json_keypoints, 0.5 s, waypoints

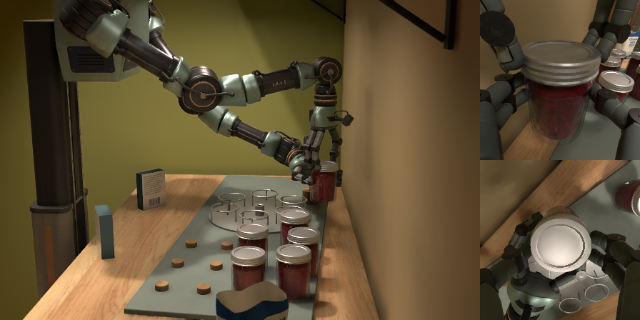R 634 -93 204, 0 -2 -100, -62 -78 2, 63, tips 0 -40 145, 12 41 147, -12 39 146. L 632 -94 154, 39 -91 -12, -92 -39 1, 63, tips 0 39 145, 12 -41 147, -12 -41 147. Base. Camera 541 -1708 587, -8 97 -23, 100 8 -1
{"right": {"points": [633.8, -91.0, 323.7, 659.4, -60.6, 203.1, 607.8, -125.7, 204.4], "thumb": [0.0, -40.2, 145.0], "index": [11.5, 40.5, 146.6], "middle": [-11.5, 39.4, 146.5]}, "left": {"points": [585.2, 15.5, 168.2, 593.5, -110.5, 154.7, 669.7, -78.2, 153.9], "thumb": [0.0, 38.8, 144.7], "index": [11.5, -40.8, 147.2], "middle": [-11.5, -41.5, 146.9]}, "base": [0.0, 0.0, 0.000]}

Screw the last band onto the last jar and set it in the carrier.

{"right": {"points": [634.1, -91.0, 323.5, 655.4, -66.6, 203.1, 612.9, -119.7, 204.0], "thumb": [0.0, -12.4, 138.3], "index": [11.5, 17.5, 142.6], "middle": [-11.5, 15.9, 142.3]}, "left": {"points": [574.3, 35.5, 168.0, 574.9, -94.0, 154.6, 667.7, -54.1, 153.8], "thumb": [0.0, 48.8, 145.7], "index": [11.5, -50.1, 147.2], "middle": [-11.5, -49.8, 146.9]}, "base": [0.0, -0.1, 0.000]}
